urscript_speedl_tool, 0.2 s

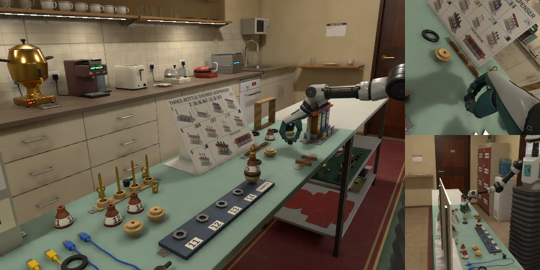R 379 419 1269, 0 100 1, -95 0 30, 19, tips 15 30 124, 23 64 125, 6 64 125, -10 40 63, -21 40 56. Base. Camera 459, -1 29 96, 100 3 0

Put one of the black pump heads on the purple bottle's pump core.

speedl(in_tool([-0.017, -0.008, -0.186, 0.00, 0.00, 0.31]), a=5)
rq_move(243)
set_thumb([0.000, 0.000, 0.000])
set_index([0.000, 0.000, 0.000])
set_middle([0.000, 0.000, 0.000])
set_ring([0.000, 0.000, -0.008])
set_little([-0.001, 0.000, -0.005])
set_base([0.000, 0.000, 0.00])
